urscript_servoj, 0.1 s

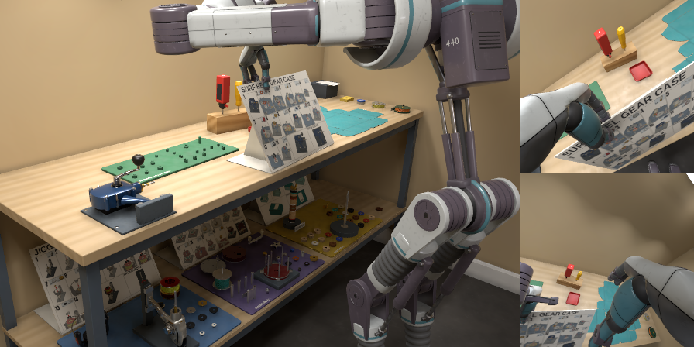R joints 120 21 -62 112 70 -114 81, 597 68 567, 0 0 -100, 100 0 0, 119, tips 21 -14 152, 30 130 154, 6 130 155. L joints 99 64 -77 123 78 -93 83, 560 248 247, -42 -20 -88, -80 -37 47, 1, tips 21 -45 153, 29 -67 155, 5 -67 155. Torso joints 498. Base. Camera -923 989 584, 83 -42 -37, -44 -90 3
servoj([2.0874, 0.3608, -1.0882, 1.9552, 1.2236, -1.9919, 1.4085]) # right
rq_move(0) # right
set_thumb([0.021, -0.014, 0.152]) # right
set_index([0.030, 0.130, 0.154]) # right
set_middle([0.006, 0.130, 0.155]) # right
servoj([1.7287, 1.1176, -1.3515, 2.1500, 1.3593, -1.6234, 1.4492]) # left
rq_move(252) # left
set_thumb([0.021, -0.045, 0.153]) # left
set_index([0.029, -0.067, 0.155]) # left
set_middle([0.005, -0.067, 0.155]) # left
set_torso([0.498])
set_base([0.000, 0.000, 0.0000])

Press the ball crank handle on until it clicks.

rq_move(230) # left
set_thumb([0.021, -0.038, 0.153]) # left
set_index([0.029, -0.075, 0.155]) # left
set_middle([0.005, -0.077, 0.155]) # left
